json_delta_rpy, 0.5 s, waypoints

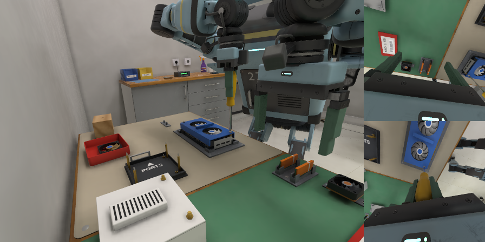R 420 -19 176, -1 2 -100, -97 -23 0, 27. L 571 173 138, 0 -1 -100, -35 -94 0, 110. Base. Camera 912 239 274, -69 -65 -32, -67 74 -6

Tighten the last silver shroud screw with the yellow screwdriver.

{"right": {"position": {"x": 0.2, "y": -0.1, "z": 6.3}, "rotation": {"roll": 0.0, "pitch": 0.0, "yaw": 16.9}, "grip": 0.00}, "left": {"position": {"x": 0.1, "y": -0.1, "z": -0.1}}, "base": {"forward": -0.1, "left": 0.0, "turn_left": 0.0}}
